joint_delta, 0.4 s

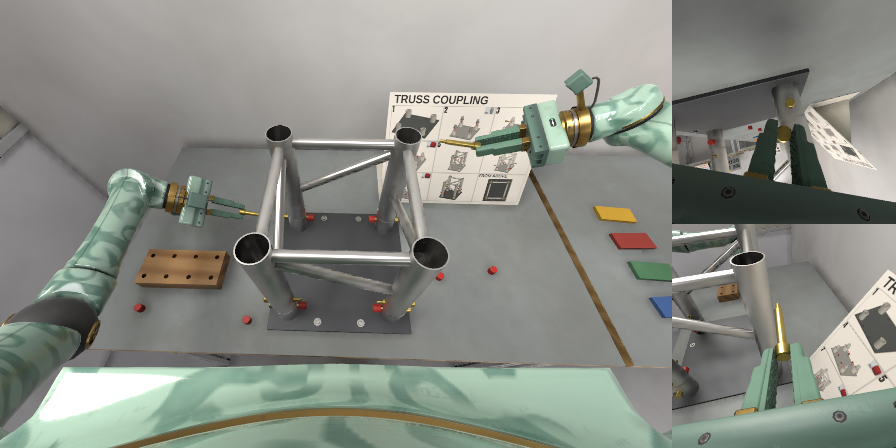R joints 69 62 -73 75 -56 78 -118, 528 -290 288, 17 88 -43, 98 -13 13, 15. L joints 29 30 -11 66 120 -101 92, 499 246 105, 12 -83 -54, 89 -15 43, 14. Torso joints 391. Base. Head 0 57. Camera 119 0 635, 54 0 -84, 0 -100 0

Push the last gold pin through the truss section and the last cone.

R403452483383481541300485 L544462502381524510498486 B500500500
